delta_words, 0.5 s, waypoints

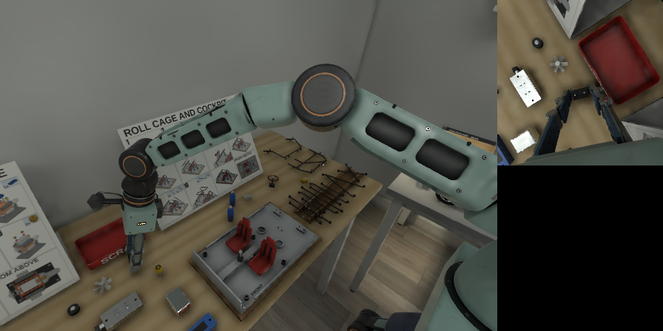R -261 567 389, -23 97 -11, -46 -1 89, 42. Base. Camera 596, 2 59 81, 100 -4 0

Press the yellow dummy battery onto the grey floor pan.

R right 0 close 42
